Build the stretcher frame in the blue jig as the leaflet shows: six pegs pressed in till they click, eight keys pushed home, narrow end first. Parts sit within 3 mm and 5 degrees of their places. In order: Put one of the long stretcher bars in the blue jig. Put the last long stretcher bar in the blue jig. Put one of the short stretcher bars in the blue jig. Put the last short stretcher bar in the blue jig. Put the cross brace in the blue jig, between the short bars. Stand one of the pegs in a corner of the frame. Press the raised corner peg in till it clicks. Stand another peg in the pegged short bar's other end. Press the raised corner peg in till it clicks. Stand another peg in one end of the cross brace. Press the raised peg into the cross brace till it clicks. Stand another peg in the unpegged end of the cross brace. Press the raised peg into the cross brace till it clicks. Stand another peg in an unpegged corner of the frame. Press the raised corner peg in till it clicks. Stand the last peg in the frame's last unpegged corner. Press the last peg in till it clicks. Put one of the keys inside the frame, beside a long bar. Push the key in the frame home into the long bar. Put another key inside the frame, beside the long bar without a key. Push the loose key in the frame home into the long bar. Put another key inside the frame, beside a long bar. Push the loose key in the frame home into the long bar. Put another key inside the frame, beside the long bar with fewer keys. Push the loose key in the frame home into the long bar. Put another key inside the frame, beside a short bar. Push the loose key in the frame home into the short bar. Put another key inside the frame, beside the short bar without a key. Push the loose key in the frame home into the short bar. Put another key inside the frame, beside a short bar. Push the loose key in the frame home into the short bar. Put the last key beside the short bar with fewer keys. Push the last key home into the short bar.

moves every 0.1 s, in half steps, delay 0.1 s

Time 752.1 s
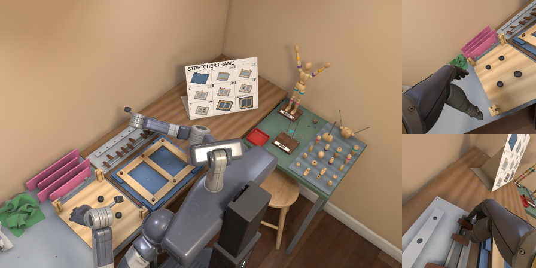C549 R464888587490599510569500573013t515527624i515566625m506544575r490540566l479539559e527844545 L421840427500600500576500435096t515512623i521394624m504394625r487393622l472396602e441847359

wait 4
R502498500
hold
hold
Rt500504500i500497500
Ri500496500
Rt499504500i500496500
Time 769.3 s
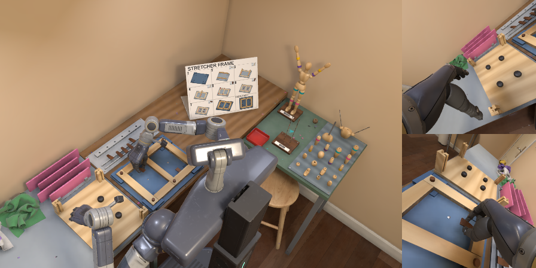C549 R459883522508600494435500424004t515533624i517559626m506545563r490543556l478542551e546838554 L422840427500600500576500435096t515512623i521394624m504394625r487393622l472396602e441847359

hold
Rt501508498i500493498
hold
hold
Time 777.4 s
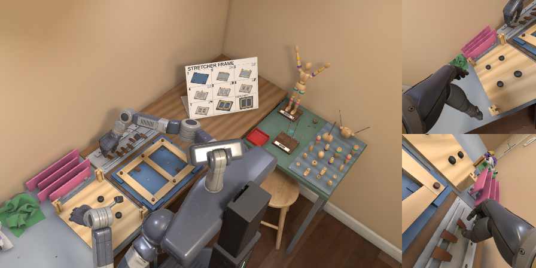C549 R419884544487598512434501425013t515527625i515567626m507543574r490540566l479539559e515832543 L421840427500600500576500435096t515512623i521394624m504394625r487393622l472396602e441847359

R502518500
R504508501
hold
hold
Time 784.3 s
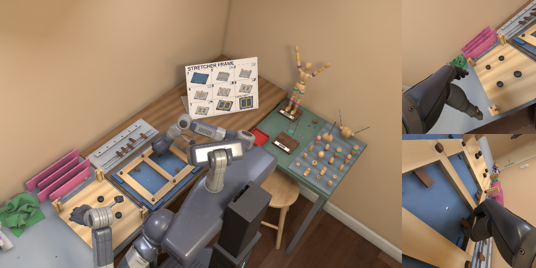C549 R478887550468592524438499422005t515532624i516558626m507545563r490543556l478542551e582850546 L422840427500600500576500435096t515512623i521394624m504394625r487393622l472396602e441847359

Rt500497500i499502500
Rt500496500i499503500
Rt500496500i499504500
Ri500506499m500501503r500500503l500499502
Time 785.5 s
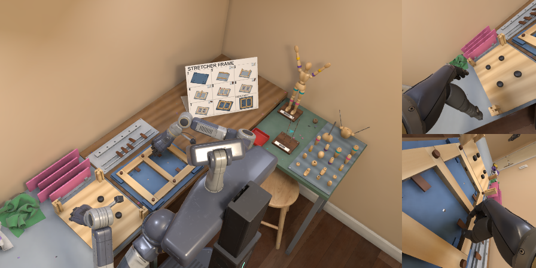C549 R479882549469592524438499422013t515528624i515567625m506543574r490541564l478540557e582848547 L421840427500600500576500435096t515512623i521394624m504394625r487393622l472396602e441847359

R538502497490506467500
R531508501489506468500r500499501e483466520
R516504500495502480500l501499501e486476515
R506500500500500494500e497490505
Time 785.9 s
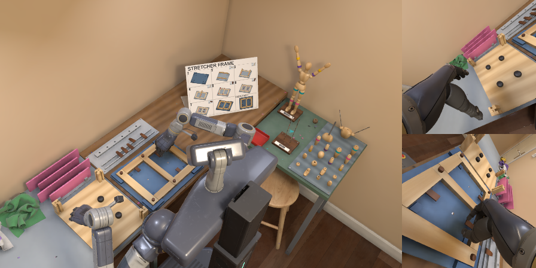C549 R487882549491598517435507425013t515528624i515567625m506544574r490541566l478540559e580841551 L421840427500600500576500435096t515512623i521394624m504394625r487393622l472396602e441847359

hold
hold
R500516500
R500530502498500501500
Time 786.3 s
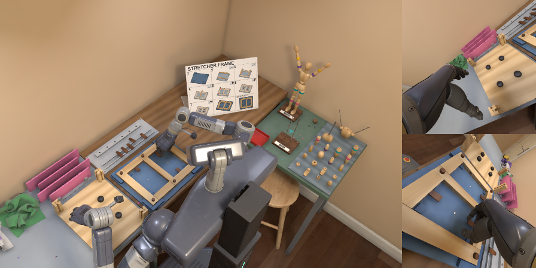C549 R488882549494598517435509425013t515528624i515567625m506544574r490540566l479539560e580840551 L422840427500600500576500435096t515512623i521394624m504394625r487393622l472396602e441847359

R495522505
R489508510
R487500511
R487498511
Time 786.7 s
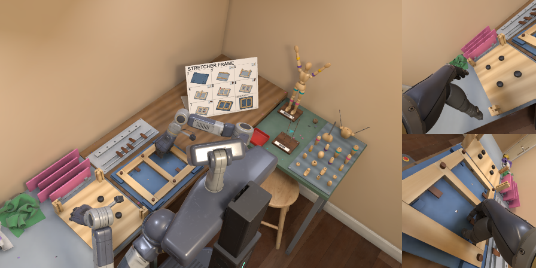C549 R486886550494599516435508424013t515528624i516567625m506544574r490540566l479539560e579842551 L422840427500600500576500435096t515512623i521394624m504394625r487393622l472396602e441847359

R484498513502500500500i499500500
R484500513
Ri498500500
hold
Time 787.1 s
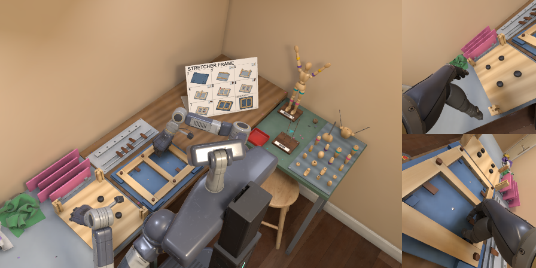C549 R484887552494599516436508424012t515528624i516566625m506544574r490540566l479539560e575842552 L422840427500600500576500435096t515512623i521394624m504394625r487393622l472396602e441847359

hold
R504496499i497501501
R512494493
R510484492502504500500e516490500
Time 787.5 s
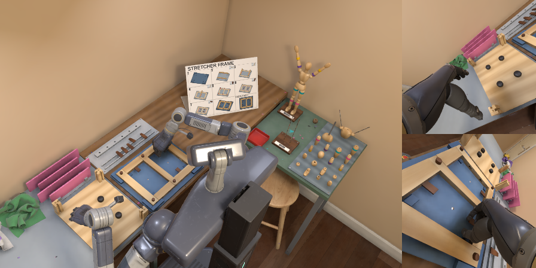C549 R484886551494599516436508424012t515528624i515566625m506544574r490540566l479539560e576842552 L422840427500600500576500435096t515512623i521394624m504394625r487393622l472396602e441847359

R505474497500510500500e509482504
R495470503496534499500i500499499e507484504
R483470508494560499500
R472476514494574499500
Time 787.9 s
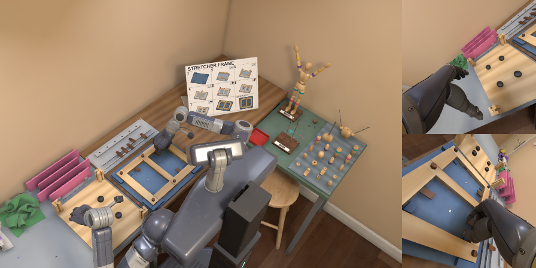C549 R484882551496599516427508433013t515528624i515567626m506544574r490540566l479539560e578839552 L421840427500600500576500435096t515512623i521394624m504394625r487393622l472396602e441847359

R465484518492582498500
R460492521492584500500e479486511
R459496523491584502500e472486512
R460498521493584504500
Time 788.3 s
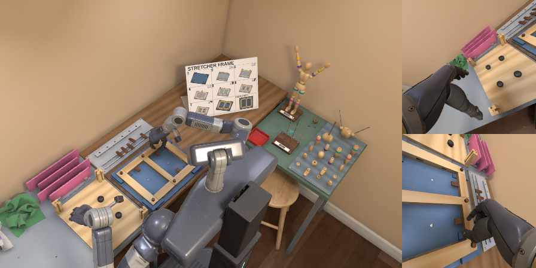C549 R478879554505599511403507478012t515528624i515566625m506544574r490540566l479539560e576837554 L421840427500600500576500435096t515512623i521394624m504394625r487393622l472396602e441847359

R462498519495584505500
R462498519495584505500
R462498521494586507500e435500506
R462500521496586507500
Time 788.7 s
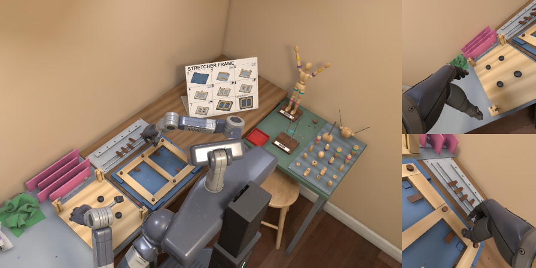C549 R468878560506600501412505547012t515528624i515566625m506544574r490540566l479539560e566836555 L422840427500600500576500435096t515512623i521394624m504394625r487393622l472396602e441847359

R464500522498584508500
R464500520498584510500
R464498520500584510500e408496487
R464500520500584508500e402488481
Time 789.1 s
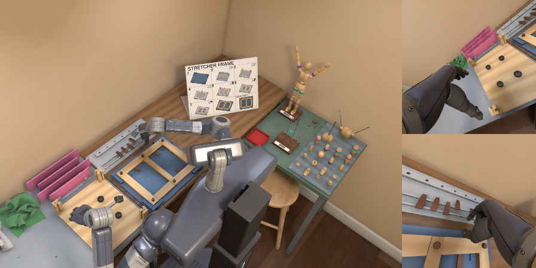C549 R460878564500600496451503587012t515528624i515566625m506544574r490540566l479539560e549838555 L421840427500600500576500435096t515512623i521394624m504394625r487393622l472396602e441847359

R462498519502584507500
R463500517504584507500
R463500517504582507500
R467504516504578507500e400480446
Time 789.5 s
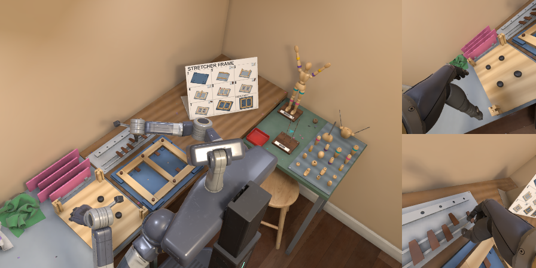C549 R451878569492600500513501599012t515528624i515566625m506544574r490540566l479539560e527836549 L421840427500600500576500435096t515512623i521394624m504394625r487393622l472396602e441847359

R472510514507570506500i501500500e410476440
R485518509505544503500
R500522502502520500500
R506514501i499500500
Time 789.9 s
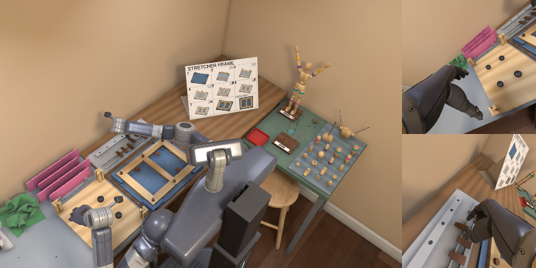C549 R443881572490599509564500577012t515528624i516566625m506544574r490540566l479539560e509832537 L421840427500600500576500435096t515512623i521394624m504394625r487393622l472396602e441847359

R504504501
hold
hold
R502514500
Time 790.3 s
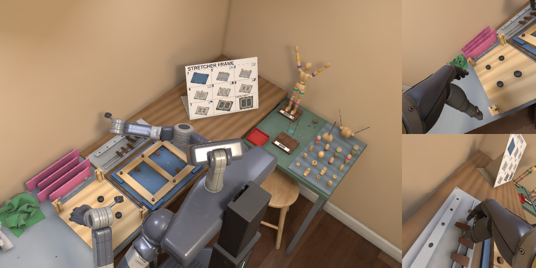C549 R444883572490599509566499575012t515528624i515566625m506544574r490540566l479539560e508833536 L421840427500600500576500435096t515512623i521394624m504394625r487393622l472396602e441847359

R501528502500498502500
R501528502
R502518500
R502508499
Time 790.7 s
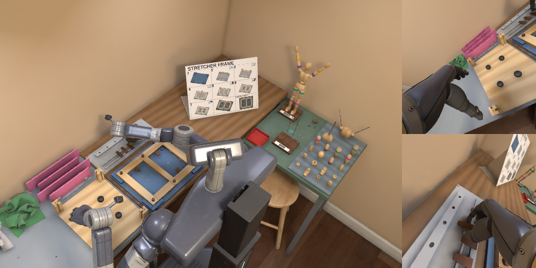C549 R443887573490599509566500575012t515528624i515566625m506544574r490540566l479539560e508835536 L421840427500600500576500435096t515512623i521394624m504394625r487393622l472396602e441847359

hold
hold
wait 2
Rt500505500i501495500
hold
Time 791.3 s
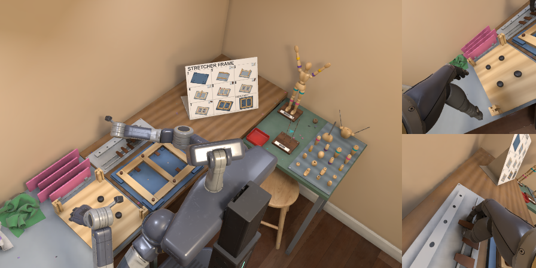C549 R443889573489599509566500575012t515528624i515566625m506544574r490540566l479539560e508836535 L421840427500600500576500435096t515512623i521394624m504394625r487393622l472396602e441847359

Rt499505500i500495500
Rt500505500i500495500
Rt500501500i500499500
Rt501507498i501493498m500500499r500500499l500500499
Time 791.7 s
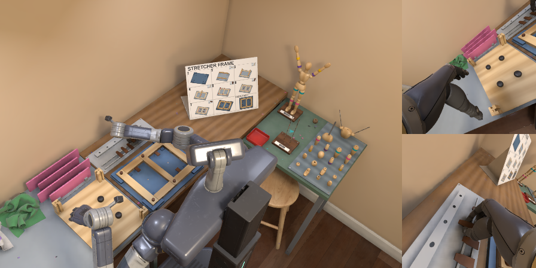C549 R443889573489599509566500575005t515532625i516562626m506544574r490540566l479539560e508836535 L421840427500600500576500435096t515512623i521394624m504394625r487393622l472396602e441847359

Rt501513495i502487495m500500497r500500497l500500497
Rt502517494i503483494l501500497
Rt501516494m500500497r500500497
Rt501517495i502483494m500500497r500500497l501501497
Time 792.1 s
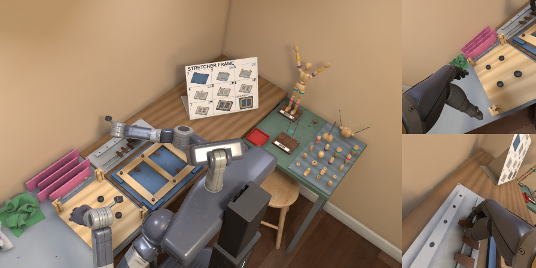C549 R443889573489599509566500575003t515534624i516560625m506544572r490540563l479539557e508836535 L421840427500600500576500435096t515512623i521394624m504394625r487393622l472396602e441847359

R502496499m500500497
R502490499t502516495m500500497r500500497l500500498
R502482500500496500500m500500497r500500497l500500498
R504476501500490500500
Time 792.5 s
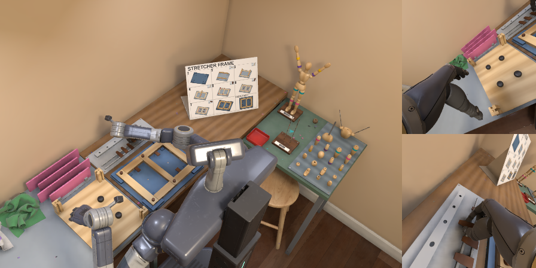C549 R443888572489599509566500575003t515534624i516560625m506544568r490540561l479540554e508835535 L421840427500600500576500435096t515512623i521394624m504394625r487393622l472396602e441847359

R508470492500474500500t502517494m500500497r500501497l500501498
R516466477500454500500e559504546
R523468465500438500500m500500497e576508552
R531476450498426500500e587514549
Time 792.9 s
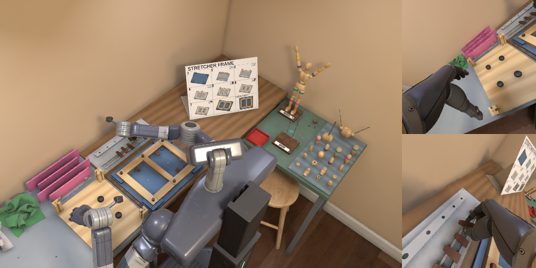C549 R445881569488599506544500590003t515534624i516560625m506544565r490541557l479540552e516835542 L421840427500600500576500435096t515512623i521394624m504394625r487393622l472396602e441847359

R534486438498420500500m500501498r500501499l500501499e593518542
R535494435500418500500e593516534
R535498435500416500500e591514525
R535500433498416500500r499502499e590510518
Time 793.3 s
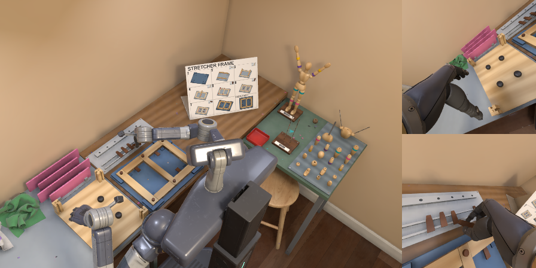C549 R452878556487599498484499599004t515534624i516560625m506545563r490541556l478541551e536839551 L421840427500600500576500435096t515512623i521394624m504394625r487393622l472396602e441847359

R535500435498416500500e586508511
R535498435500416498500e581502508
R533498434500416500500e573496504
R533500434500418500500e565492502
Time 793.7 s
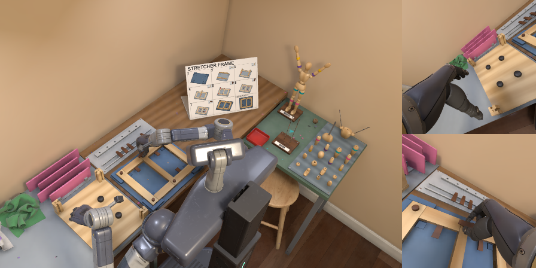C549 R460878541492599491428500569004t515534624i516560625m506545563r490543556l478542551e555840554 L421840427500600500576500435096t515512623i521394624m504394625r487393622l472396602e441847359

R535498435500418500500e553488501
R533498434498416500500
R533500436498416500500
R533500436500416500500
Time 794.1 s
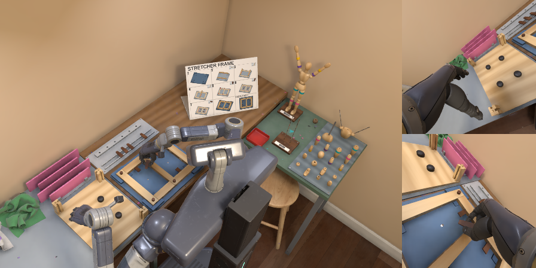C549 R467878526499599488401500513004t515534624i516560625m506545563r490543556l478542551e567838555 L422840427500600500576500435096t515512623i521394624m504394625r487393622l472396602e441847359

R533498434500416500500
R533498434500416500500
R531502436500418500500e468502502
R529508443500424500500e460504502
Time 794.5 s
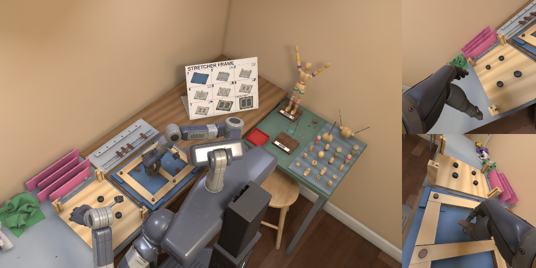C549 R475878512505599490413500451004t515534624i516560625m506545563r490543556l478542551e568838555 L421840427500600500576500435096t515512623i521394624m504394625r487393622l472396602e441847359

R523516456500440500500e463510499
R512526476500468500500e480514497
R506528491
R507520496
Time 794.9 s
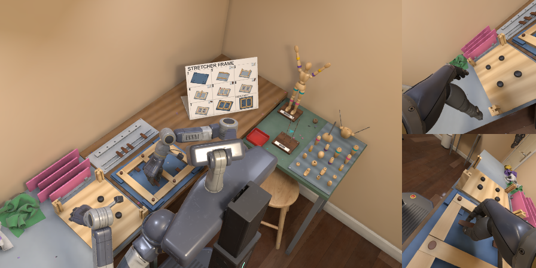C549 R479883504508599493435500424004t515534624i516560625m506545563r490543556l478542551e561839555 L421840427500600500576500435096t515512623i521394624m504394625r487393622l472396602e441847359

R509510496
R507502498
hold
hold
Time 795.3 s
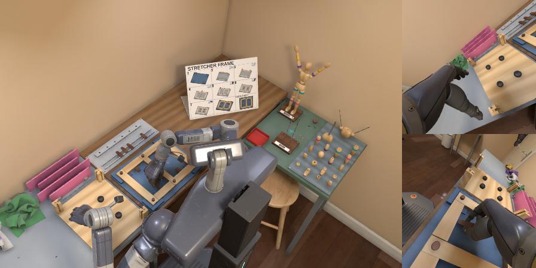C549 R480885503508599493435500424004t515534624i516560625m506545563r490543556l478542551e563841554 L421840427500600500576500435096t515512623i521394624m504394625r487393622l472396602e441847359

R507500498500506500500
R511502497498510500500
R512500495
R510500494498502500500
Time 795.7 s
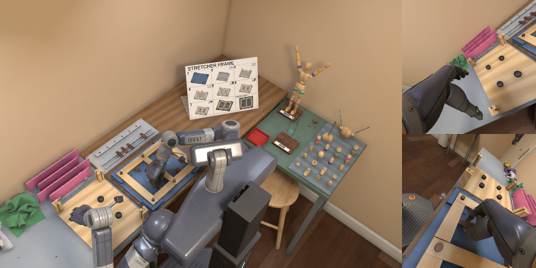C549 R481885503508599492432500427004t515534624i516560625m506545563r490543556l478542551e564842554 L421840427500600500576500435096t515512623i521394624m504394625r487393622l472396602e441847359

R507504496492500492500
R502506499485500484500
R500508500481500477500
R502508500481500477500
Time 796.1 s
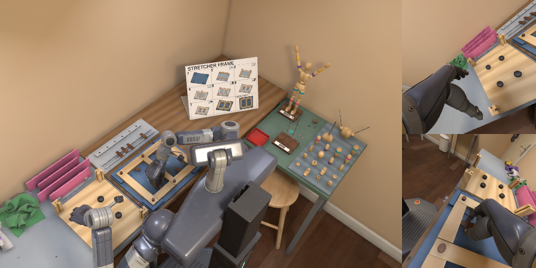C549 R482886502516597484431500427003t514534624i516560625m506545563r490543556l478542551e564843553 L421840427500600500576500435096t515512623i521394624m504394625r487393622l472396602e441847359

R502504499487500486500
Rt504516495
hold
hold
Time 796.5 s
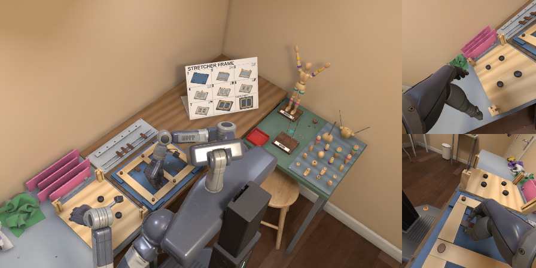C549 R482887502525594476431500427003t514534624i516560625m506545563r490543556l478542551e560844553 L421840427500600500576500435096t515512623i521394624m504394625r487393622l472396602e441847359

R502500499t503512496i502487495
R500498500t501504499i501496499
Rt500499500i500501500
Rt500498500i500502500
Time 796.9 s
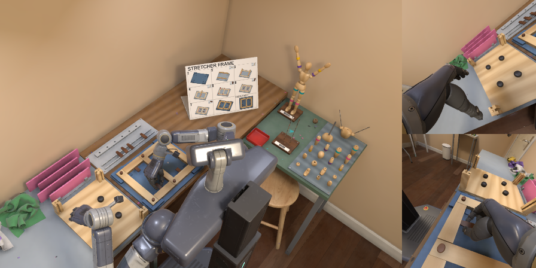C549 R482887502525594477432500427005t515533624i516560626m506545563r490543556l478542551e560844553 L421840427500600500576500435096t515512623i521394624m504394625r487393622l472396602e441847359

Rt499497500i499503500
Rt500496500i500504500
Rt500496500i499504500m500499505r500498504l500499504
R502498500i500503500m500499504r500499504l500499503
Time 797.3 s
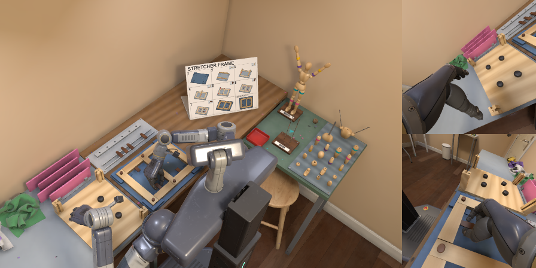C549 R482887502525594477431500427011t514529624i515564626m506545563r490543556l478541551e560844553 L421840427500600500576500435096t515512623i521394624m504394625r487393622l472396602e441847359

R502494500t501499500m500499507r500498507l501498506
R502486500m500500503r500500504l500500503e497486505
R500474502m500500502r500500503l500500503
R494468507502500500500m500500502r500500502l500500502
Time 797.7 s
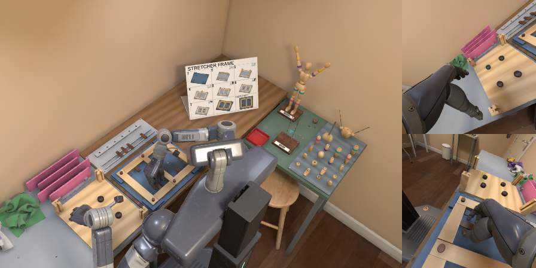C549 R482885502525594477431500427013t515527624i515567626m506544569r490541562l478540556e560843554 L421840427500600500576500435096t515512623i521394624m504394625r487393622l472396602e441847359

R488476522511498505500r500500502
R485488535520494509500m500500502r500500502
R491500535524492510500m500500502l501500501
R497508528522494510500m500500502r500499501
